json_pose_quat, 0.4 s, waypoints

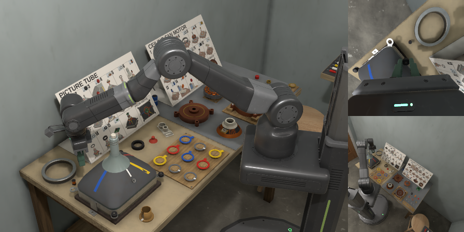R 720 202 118, 0 -1 -100, 53 -84 1, 18. Base. Camera 152 1361 1198, 16 -80 -58, -98 -20 0
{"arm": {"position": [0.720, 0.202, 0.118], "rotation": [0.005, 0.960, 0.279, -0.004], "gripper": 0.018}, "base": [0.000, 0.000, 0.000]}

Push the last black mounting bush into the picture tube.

{"arm": {"position": [0.733, 0.271, 0.082], "rotation": [0.002, 0.968, 0.252, 0.001], "gripper": 0.000}}
